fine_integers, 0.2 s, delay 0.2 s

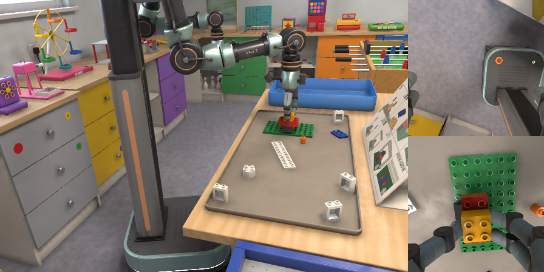R 431 -214 830, 1 1 -100, 41 91 2, 25, tips 0 -21 145, 12 21 146, -12 22 146. L 241 281 863, 0 0 -100, 0 -100 0, 126, tips 0 75 145, 12 -74 147, -12 -74 147. Base. Camera 141 -1199 1222, 1 91 -42, 100 -4 -6
43070,-21391,83019,6522,30634,266,2530,0,-2072,14465,1151,2143,14640,-1152,2193,14615,24126,28144,86257,31384,2,60,12610,0,7514,14544,1152,-7409,14653,-1151,-7409,14653,0,0,0

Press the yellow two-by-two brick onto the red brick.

42757,-21809,81950,6537,30676,223,1051,0,300,13444,1151,174,13923,-1152,345,13986,24126,28123,86261,31403,3,56,12610,0,7516,14543,1151,-7410,14652,-1152,-7410,14652,-4,-1,-1
